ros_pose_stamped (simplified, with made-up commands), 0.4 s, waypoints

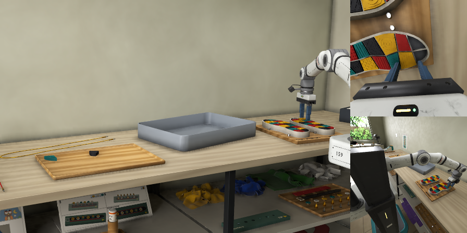R -277 -673 62, 0 -1 -100, -21 -98 1, 50. Base. Camera 1402 1021 492, -46 -87 -19, -88 47 1
pose: {position: {x: -0.2772, y: -0.6726, z: 0.0620}, orientation: {x: 0.994, y: -0.107, z: 0.001, w: 0.005}}
gripper: {position: 0.0498}
base: {forward: 0.0000, left: 0.0000, turn_left: 0.000}

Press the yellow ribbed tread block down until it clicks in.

pose: {position: {x: -0.2655, y: -0.6750, z: 0.0652}, orientation: {x: 0.994, y: -0.107, z: 0.000, w: 0.005}}
base: {forward: -0.0003, left: 0.0000, turn_left: 0.000}
